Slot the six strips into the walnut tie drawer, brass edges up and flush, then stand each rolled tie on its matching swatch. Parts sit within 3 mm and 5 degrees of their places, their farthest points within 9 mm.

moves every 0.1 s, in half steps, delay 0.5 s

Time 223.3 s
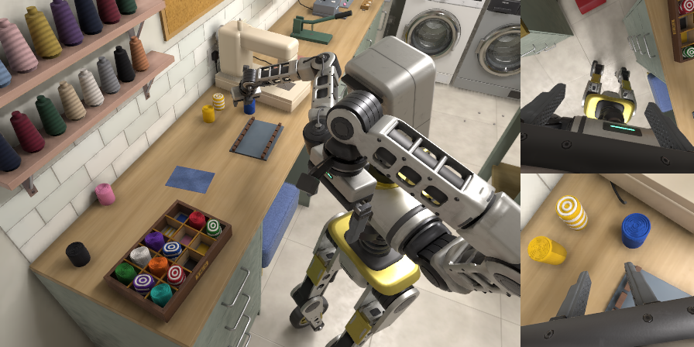C545 R486717582481584551594501533047e555647520 L535627354500600500451500587110e588596312

hold
hold
hold
R499512504500500500525
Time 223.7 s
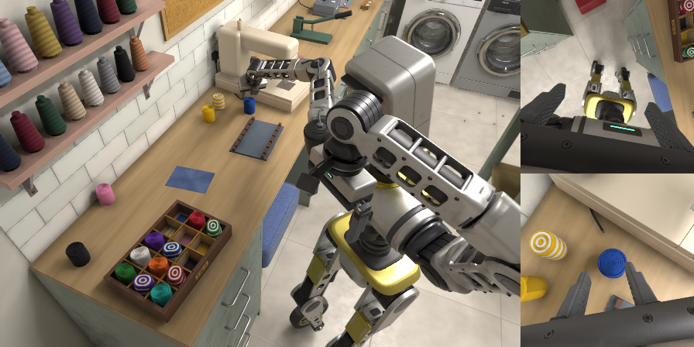C545 R490719594484584552596500529047e552652521 L535627354500600500451500587110e588595312

R498528511
R495544515
R493550517
R495544515
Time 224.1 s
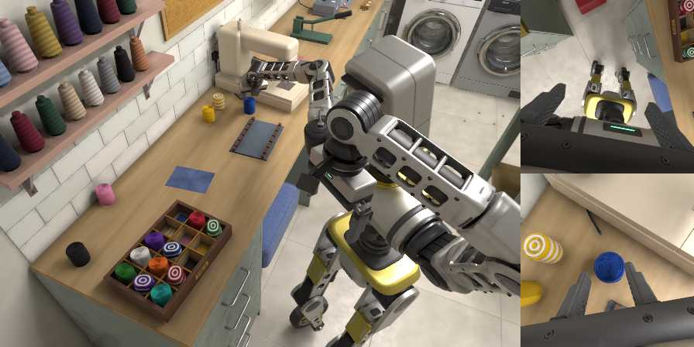C545 R491720595484584552596500529047e551652521 L535627354500600500451500587110e588595312

R498532511
R500516506
hold
hold
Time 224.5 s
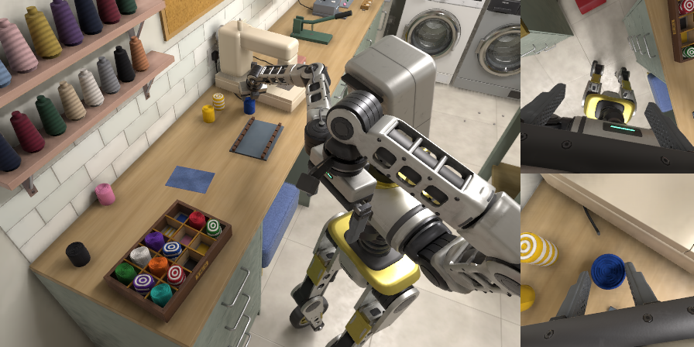C545 R490729598484584552596500529052e547657522 L534627354500600500451500587110e588595312

hold
R500500500
hold
hold
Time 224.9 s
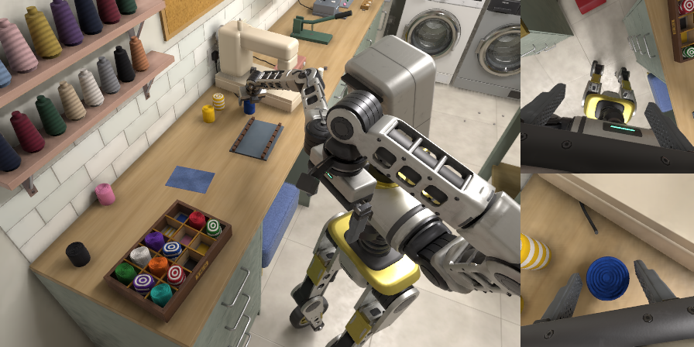C545 R489733599484584552596500529072e544660522 L535627354500600500451500587110e588595312

hold
hold
R500502500
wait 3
R500500500500498500465
R500500500500496500500
hold
R500500500500500500496
hold
hold
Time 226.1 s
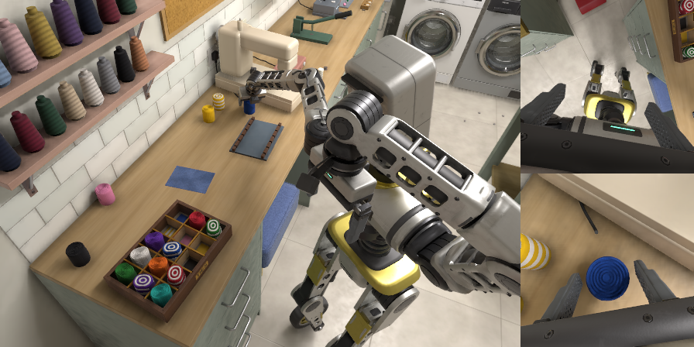C545 R489733599484584552596500529072e544661522 L535627354500600500451500587110e588595312

hold
hold
R500484500
R499468496
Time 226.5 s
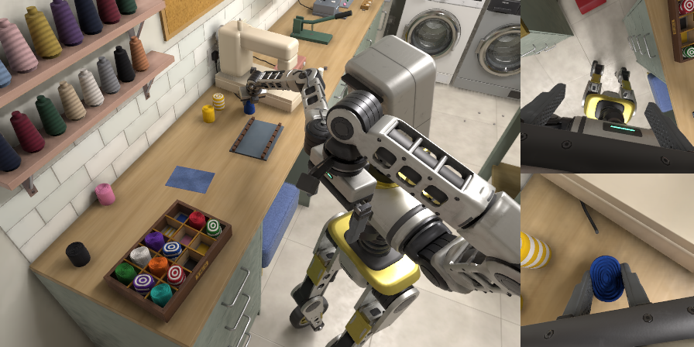C545 R489733599483584552595500531036e544661522 L535627354500600500451500587110e588595312

R495458479499496498500
R487456456497492499500e533466497
R477468430497486499500e539464495
R470482409497482497500e532468495
R466490397497482497500
